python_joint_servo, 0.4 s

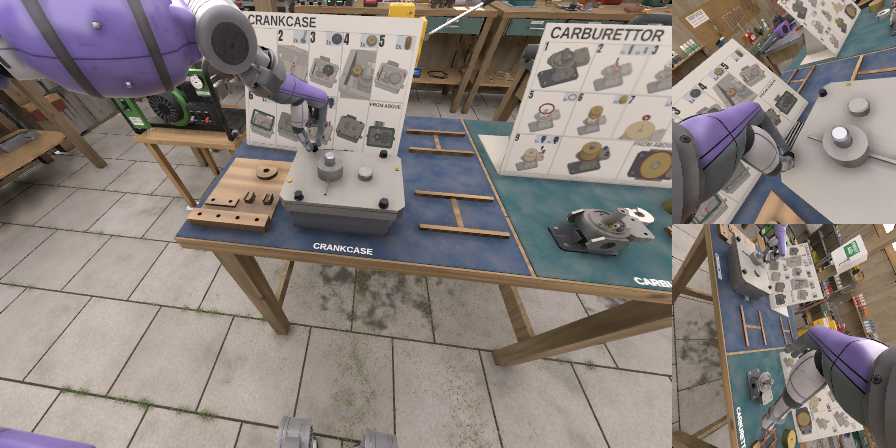R joints 80 137 -33 130 -48 45 137, 348 -385 242, 27 -32 -91, 76 65 0, 96, tips 15 -12 123, 21 106 124, 4 106 125, -13 107 122. L joints 141 45 -108 97 93 -45 17, 598 109 108, 4 -5 -100, -79 61 -6, 2, tips 15 -33 124, 16 -56 126, 6 -45 62, -10 -44 56. Torso joints 349. Base. Camera 184 10 360, 63 8 -77, 13 -99 0
right.servo_j([1.391, 2.395, -0.569, 2.266, -0.842, 0.784, 2.399])
right.gripper.move(0.096)
right.move_thumb(0.015, -0.012, 0.123)
right.move_index(0.021, 0.106, 0.124)
right.move_middle(0.004, 0.106, 0.125)
right.move_ring(-0.013, 0.107, 0.122)
left.servo_j([2.456, 0.788, -1.881, 1.700, 1.616, -0.779, 0.289])
left.gripper.move(0.002)
left.move_thumb(0.015, -0.033, 0.124)
left.move_index(0.016, -0.056, 0.126)
left.move_middle(0.006, -0.045, 0.062)
left.move_ring(-0.010, -0.044, 0.056)
torso.move(0.349)
base.move(0.000, 0.000, 0.000)

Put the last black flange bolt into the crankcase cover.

right.servo_j([1.388, 2.393, -0.578, 2.271, -0.850, 0.775, 2.400])
left.servo_j([2.112, 0.667, -1.403, 1.277, 2.028, -1.226, -0.822])
left.gripper.move(0.000)
left.move_thumb(0.016, -0.046, 0.120)
left.move_index(0.018, -0.042, 0.121)
torso.move(0.353)
